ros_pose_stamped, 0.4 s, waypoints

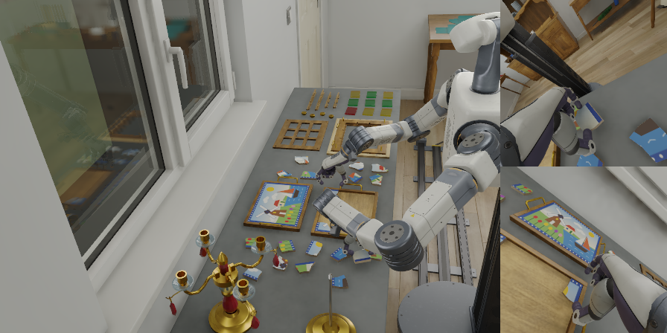R 509 -133 51, 0 7 -100, 100 -2 0, 40, tips 14 9 117, 15 84 117, 6 43 72, -10 40 61, -22 39 56. L 370 237 42, 1 0 -100, 99 16 1, 28, tips 17 -18 108, 17 -76 108, 6 -45 63, -10 -42 56, -22 -42 51. Base. Camera 313 1415 1126, 27 -81 -53, -96 -26 -9
right_pose: {position: {x: 0.5085, y: -0.1333, z: 0.0512}, orientation: {x: -0.715, y: -0.699, z: -0.025, w: 0.023}}
right_gripper: {position: 0.0399}
right_thumb: {thumb_x: 0.0143, thumb_y: 0.0085, thumb_z: 0.1166}
right_index: {index_x: 0.0150, index_y: 0.0840, index_z: 0.1172}
right_middle: {middle_x: 0.0063, middle_y: 0.0429, middle_z: 0.0717}
right_ring: {ring_x: -0.0102, ring_y: 0.0402, ring_z: 0.0612}
right_little: {little_x: -0.0218, little_y: 0.0393, little_z: 0.0560}
left_pose: {position: {x: 0.3696, y: 0.2369, z: 0.0415}, orientation: {x: 0.649, y: 0.760, z: 0.004, w: 0.001}}
left_gripper: {position: 0.0279}
left_thumb: {thumb_x: 0.0167, thumb_y: -0.0176, thumb_z: 0.1076}
left_index: {index_x: 0.0170, index_y: -0.0760, index_z: 0.1082}
left_middle: {middle_x: 0.0063, middle_y: -0.0450, middle_z: 0.0627}
left_ring: {ring_x: -0.0105, ring_y: -0.0420, ring_z: 0.0560}
left_little: {little_x: -0.0221, little_y: -0.0418, little_z: 0.0511}
base: {forward: 0.0000, left: 0.0000, turn_left: 0.000}

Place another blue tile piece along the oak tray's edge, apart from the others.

right_pose: {position: {x: 0.5261, y: -0.2293, z: 0.0515}, orientation: {x: -0.858, y: -0.513, z: -0.016, w: 0.011}}
right_gripper: {position: 0.0403}
right_thumb: {thumb_x: 0.0146, thumb_y: 0.0087, thumb_z: 0.1167}
right_index: {index_x: 0.0148, index_y: 0.0847, index_z: 0.1175}
right_middle: {middle_x: 0.0063, middle_y: 0.0430, middle_z: 0.0730}
right_ring: {ring_x: -0.0099, ring_y: 0.0393, ring_z: 0.0650}
right_little: {little_x: -0.0207, little_y: 0.0391, little_z: 0.0593}
left_pose: {position: {x: 0.3939, y: 0.1382, z: 0.0501}, orientation: {x: 0.327, y: 0.945, z: -0.002, w: 0.002}}
left_gripper: {position: 0.0123}
left_thumb: {thumb_x: 0.0168, thumb_y: -0.0293, thumb_z: 0.1041}
left_index: {index_x: 0.0186, index_y: -0.0635, index_z: 0.1039}
left_middle: {middle_x: 0.0063, middle_y: -0.0446, middle_z: 0.0629}
left_ring: {ring_x: -0.0107, ring_y: -0.0422, ring_z: 0.0558}
left_little: {little_x: -0.0217, little_y: -0.0418, little_z: 0.0510}
